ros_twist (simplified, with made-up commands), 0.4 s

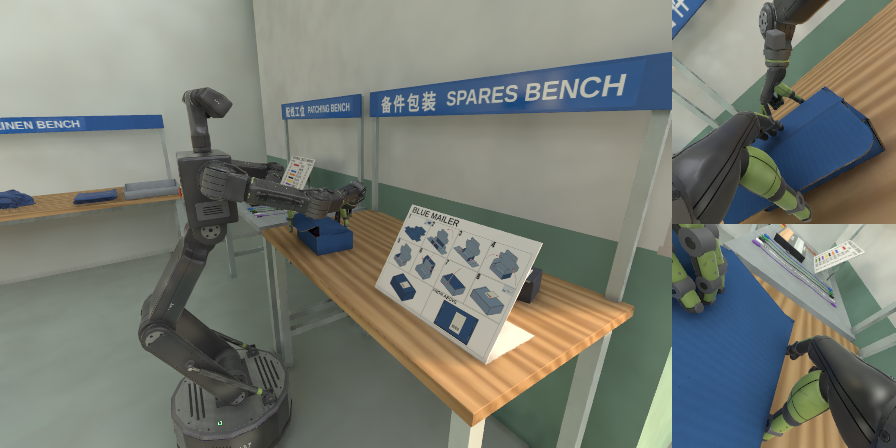R 575 -12 70, -2 6 -100, 7 100 6, 96, tips 15 -12 123, 23 105 124, 7 106 126, -10 40 66, -21 39 59. L 388 -9 110, 35 0 -94, -94 1 -35, 96, tips 15 16 122, 21 -106 124, 4 -106 125, -13 -106 121, -28 -103 103. Base. Camera -72 -1293 543, 41 86 -31, 90 -44 -3

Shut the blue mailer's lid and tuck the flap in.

right_twist: {linear: {x: 0.000, y: 0.000, z: 0.000}, angular: {x: 0.00, y: 0.00, z: 0.00}}
right_gripper: {position: 0.096}
right_thumb: {thumb_x: 0.000, thumb_y: -0.002, thumb_z: 0.000}
right_index: {index_x: 0.002, index_y: 0.004, index_z: -0.001}
right_middle: {middle_x: 0.000, middle_y: 0.000, middle_z: 0.000}
right_ring: {ring_x: 0.000, ring_y: 0.000, ring_z: 0.000}
right_little: {little_x: 0.000, little_y: 0.000, little_z: 0.000}
left_twist: {linear: {x: 0.009, y: 0.001, z: 0.007}, angular: {x: -0.01, y: -0.03, z: 0.00}}
left_gripper: {position: 0.092}
left_thumb: {thumb_x: 0.000, thumb_y: -0.007, thumb_z: 0.003}
left_index: {index_x: 0.000, index_y: 0.000, index_z: 0.000}
left_middle: {middle_x: 0.000, middle_y: 0.000, middle_z: 0.000}
left_ring: {ring_x: 0.000, ring_y: 0.000, ring_z: 0.000}
left_little: {little_x: 0.000, little_y: 0.000, little_z: 0.000}
cmd_vel: {linear: {x: 0.000, y: 0.000}, angular: {z: 0.000}}
